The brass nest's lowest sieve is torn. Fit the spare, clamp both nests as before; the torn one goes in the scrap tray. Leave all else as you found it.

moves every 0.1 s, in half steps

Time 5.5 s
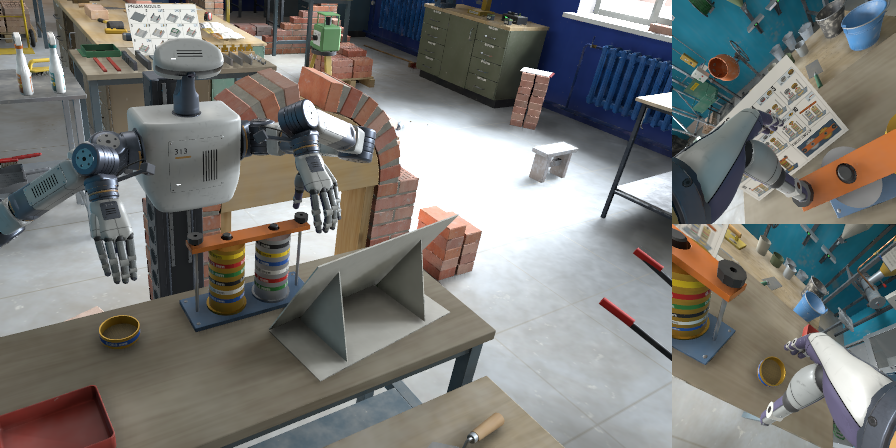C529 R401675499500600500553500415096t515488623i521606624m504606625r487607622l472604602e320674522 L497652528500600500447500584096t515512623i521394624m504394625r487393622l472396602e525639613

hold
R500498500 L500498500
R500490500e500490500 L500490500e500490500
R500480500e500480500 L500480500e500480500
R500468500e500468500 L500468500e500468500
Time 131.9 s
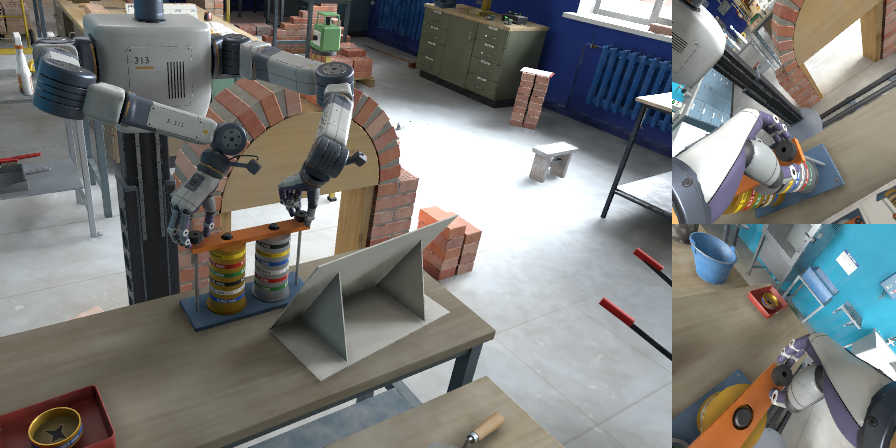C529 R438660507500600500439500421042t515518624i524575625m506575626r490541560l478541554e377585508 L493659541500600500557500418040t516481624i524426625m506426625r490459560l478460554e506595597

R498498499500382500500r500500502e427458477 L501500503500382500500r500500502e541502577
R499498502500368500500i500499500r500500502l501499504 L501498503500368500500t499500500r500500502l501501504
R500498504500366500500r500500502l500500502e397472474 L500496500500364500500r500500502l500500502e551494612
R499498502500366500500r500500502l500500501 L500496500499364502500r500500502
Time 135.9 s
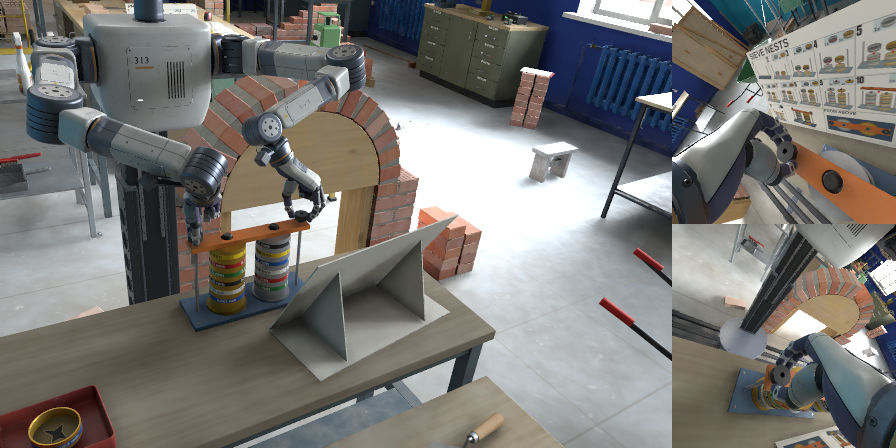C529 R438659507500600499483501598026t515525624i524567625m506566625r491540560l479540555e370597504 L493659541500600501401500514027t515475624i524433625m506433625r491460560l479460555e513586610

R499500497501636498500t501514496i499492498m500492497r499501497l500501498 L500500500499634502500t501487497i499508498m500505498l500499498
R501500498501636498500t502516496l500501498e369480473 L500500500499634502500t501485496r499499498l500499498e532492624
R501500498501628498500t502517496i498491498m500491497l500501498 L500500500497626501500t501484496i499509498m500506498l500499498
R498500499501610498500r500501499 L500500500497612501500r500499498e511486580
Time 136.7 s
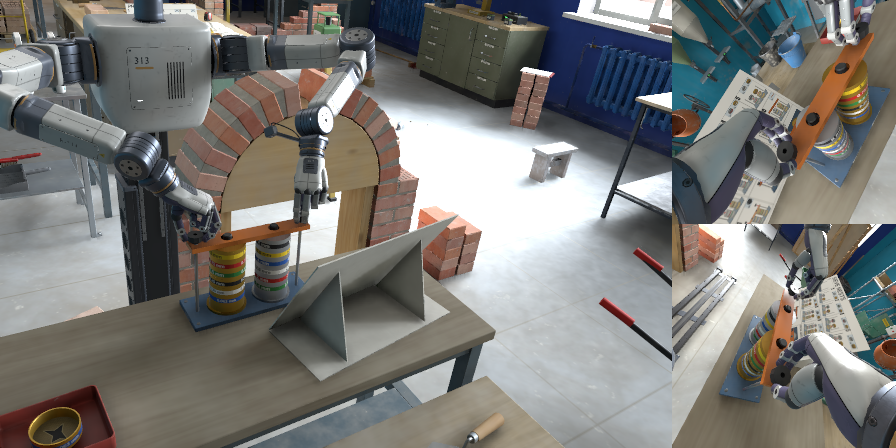C529 R438659507500600500594500535026t515526624i524566625m506566625r490542557l478542551e338584500 L493659542500600501496499600026t515474624i524433626m506433625r490459557l478458551e519580638

R500500500500554500500 L501500498500552500500e502510501
R500500500500554500500 L503500499500552500500
R498500499502554501500e518446513 L503500499500554500500
R499500502500554500500e505492503 L502500501498556499500
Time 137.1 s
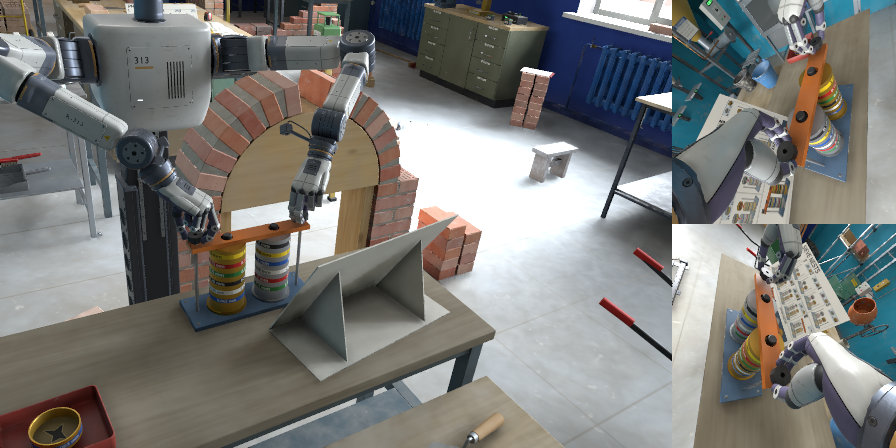C529 R438659507500600500600500496026t514526624i524566625m506566626r490542556l478542551e341571502 L493659541500600501534499594026t515474624i523433626m506434625r490457556l478458551e519583638

R500502500500558500500e490524493 L500500500498558499500
R498500499500560500500 L500500500500560500500
R498500499500562500500t504517496r500501499 L501500498500562500500
R500500500500578500500 L501500498500578500500
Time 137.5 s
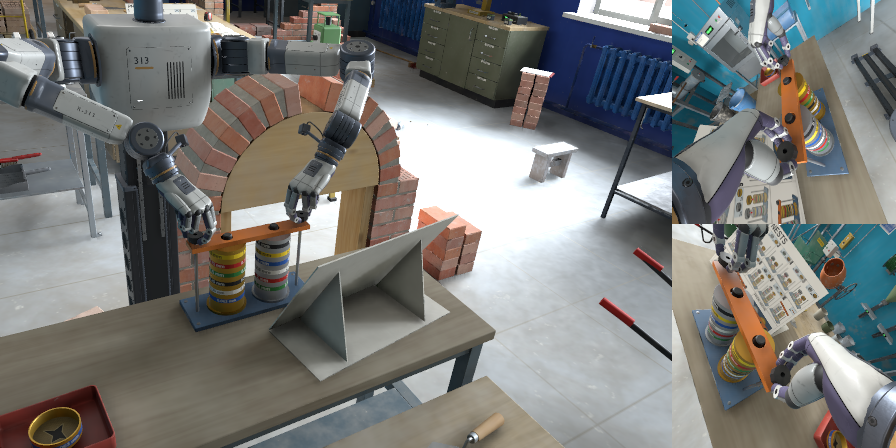C529 R438659507500600500592500460026t515526624i524567625m506566626r490542556l478542551e341575501 L493659541500600500567500574026t515475624i523433625m506434625r490457556l478458551e520589635

R500500500500602500500e558522499 L501500498500600500500
R500500500500620500500 L501500498500620500500
R501502498500632500500e607510513 L501500498500632500500e471518384
R501500498502636501500 L501500498500636500500
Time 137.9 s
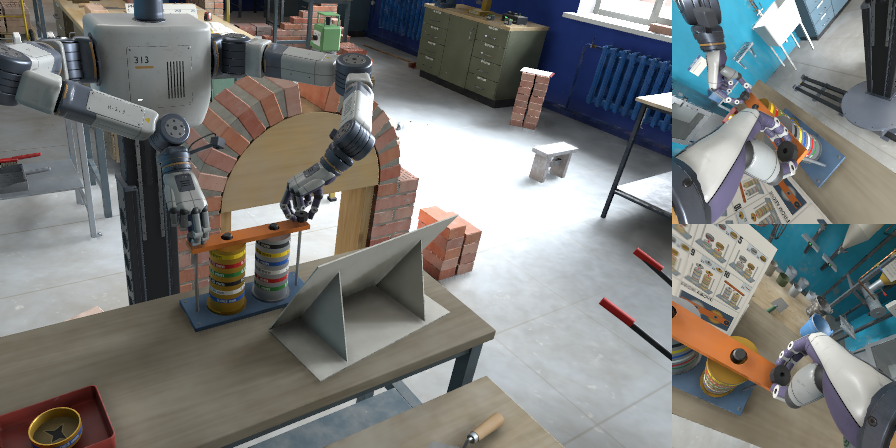C529 R438659507501600500543500410026t515526625i524566625m506566625r490543556l478542551e354579501 L493659541500600499599500513026t516474624i523433625m506434625r490457556l478458551e517594620

R500500500501638503500e618524527 L501500498501636498500e453502378
R500500500501636503500 L501500498501636498500
R500500500501636503500t503517496i499492498m500492497e596536532 L501500498502636496500t499485496i499509497m500505498e448488405
R499500502501604503500t502508498i499496499m500496498 L501500498504604497500t499493498i500505499m500502499
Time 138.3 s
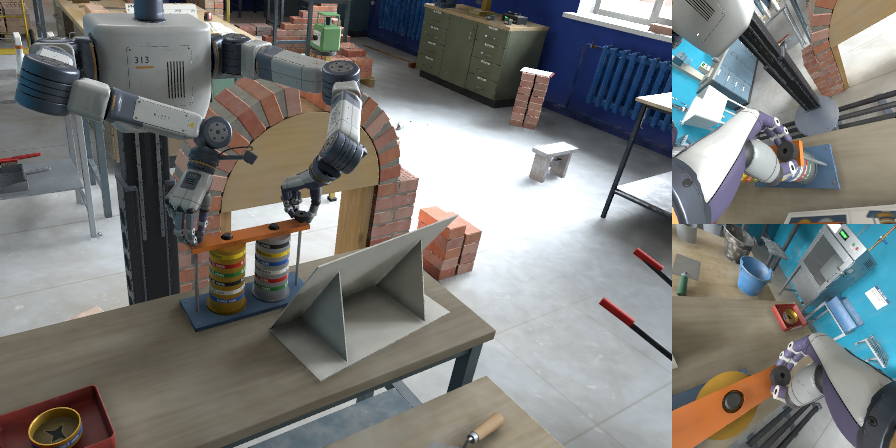C529 R438659507501600500458501409026t515525625i524566625m506566625r490543556l478542551e373584506 L493659542499600499573500432026t516474624i524433625m506434625r490457556l478458551e508595600

R501500503501558503500t501500500i500501500m500501500 L499500497504556497500t500501500i500499500m500499500
R501500503501518503500t501498500i500503500m500502500 Lt500502500i500498500m500498500
R500500500501500503500t501496500i500504500m500504500 L500500500t500504500i499496500m500496500
Rt501493500i500507500m500508500r500498502l500499502 L502500501501498498500t499506500i499494500m500494500r500502502l500501502
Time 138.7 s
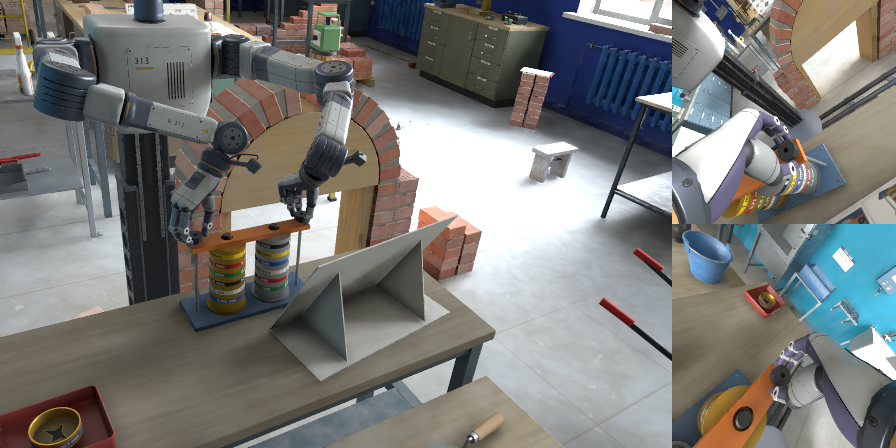C529 R438659507500600500437500423031t515523625i524569625m506569626r490543556l478542551e378586508 L492659541499600500554501416031t516477624i524430626m506431625r490457556l478458551e505594596

R500500500500496500500t500495500r500499503 L502500501501496498500t499504500r500501504l501502503
R500500500500466500500t500498500m500504500r500498507l501498505 L502500501501466498500r500503505l501502505
R500500500500420500500i500501500l500499504 L502500501500420500500r500501506l500501503e529504547
R497500501500384500500t500501500m500499500r500499503l500500503 L502500501500384500500i501500499
